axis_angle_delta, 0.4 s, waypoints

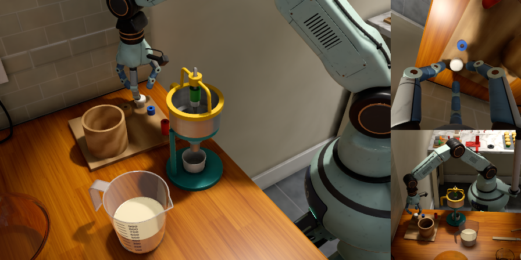R 496 -263 71, -1 0 -100, 90 43 0, 46, tips 0 -31 147, 27 15 147, -27 16 146. Base. Camera 410 620 713, -6 -74 -67, -100 7 0

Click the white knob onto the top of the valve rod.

position: 0.1 0.2 -3.2; gripper: 4.6; thumb: 0.0 -0.1 0.0; index: 0.0 0.0 0.0; middle: 0.0 0.0 0.0
